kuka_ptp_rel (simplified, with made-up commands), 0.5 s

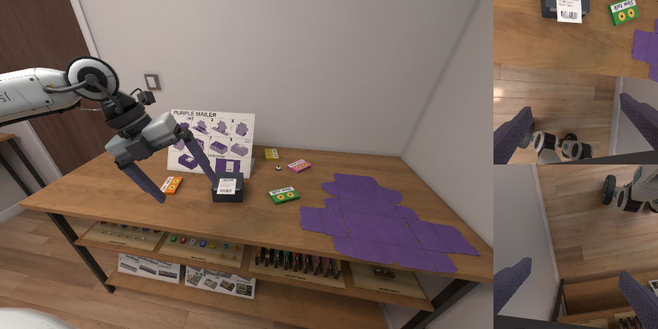R joints 44 101 -31 131 -75 95 -146, 284 -394 189, 0 0 -100, 0 100 0, 128. L joints 9 103 8 120 -65 77 -116, 391 337 250, 27 -27 -92, 50 -78 37, 128. Torso joints 383. Base. Head 28 32. Camera 148 43 534, 75 40 -53, 48 -88 0

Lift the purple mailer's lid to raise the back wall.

R: PTP_REL {A1 -0.04, A2 0.12, A3 -0.23, A4 0.06, A5 -0.10, A6 -0.28, A7 -0.07}
L: PTP_REL {A1 22.02, A2 -19.22, A3 -24.29, A4 -8.35, A5 -9.37, A6 0.94, A7 3.89}
SET_torso({t1 1.0})
